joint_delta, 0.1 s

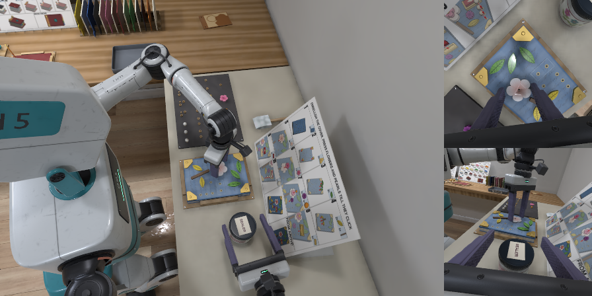R joints 81 76 -88 101 -20 60 -87, 438 -186 96, 7 95 -31, 100 -7 0, 105. L joints 103 19 -93 92 -77 91 26, 446 39 41, 0 0 -100, -73 -68 0, 59. Torso joints 207. Base. Camera 284 -343 898, 20 45 -87, 94 -35 3

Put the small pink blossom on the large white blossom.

R500500500500499500501500 L513521510493512520476484
